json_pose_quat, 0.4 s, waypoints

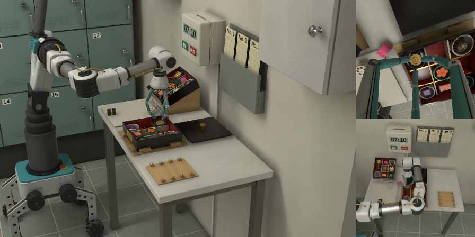R 484 -509 64, -1 0 -100, -75 -66 1, 33, tips 0 -23 199, 20 11 199, -20 11 199. Base. Camera -275 -2468 1047, 36 83 -43, 92 -40 0
{"arm": {"position": [0.484, -0.509, 0.064], "rotation": [0.004, 0.911, -0.413, -0.004], "gripper": 0.033, "thumb": [0.000, -0.023, 0.199], "index": [0.020, 0.011, 0.199], "middle": [-0.020, 0.011, 0.199]}, "base": [0.000, 0.000, 0.000]}

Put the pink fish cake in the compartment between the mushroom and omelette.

{"arm": {"position": [0.493, -0.502, 0.083], "rotation": [-0.005, 0.779, -0.627, -0.018], "thumb": [0.000, -0.023, 0.200], "index": [0.020, 0.012, 0.199], "middle": [-0.020, 0.012, 0.199]}}
